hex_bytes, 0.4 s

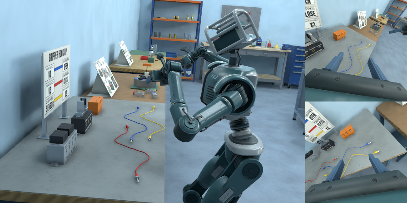R 152 337 2058, -76 65 -8, 16 30 94, 75. L 39 318 1624, -32 44 84, 92 -5 38, 74. Base. Camera 608, 2 25 97, 100 -7 0

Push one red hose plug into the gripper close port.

894907BE04D58B09A979459D65AB737247588B97F6800800800
